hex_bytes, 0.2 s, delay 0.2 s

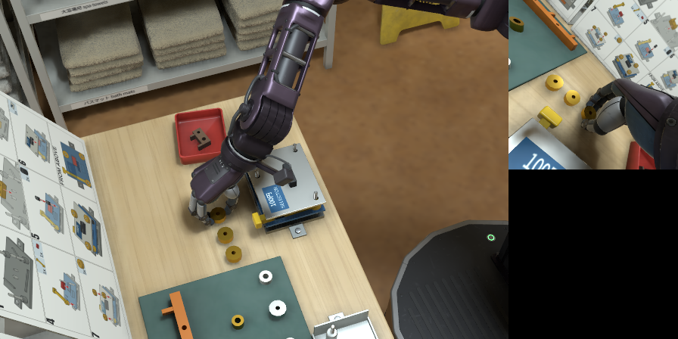R -92 1059 675, 0 100 0, -92 0 -40, 20, tips 13 21 105, 20 54 106, 5 54 106, -8 34 55, -18 33 50. Base. Camera 1923, -2 81 58, 100 3 0

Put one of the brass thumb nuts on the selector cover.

7FD7FA6B8800800800F777FA7E78067FD7E87FC8008008008008008008048007F4800800800
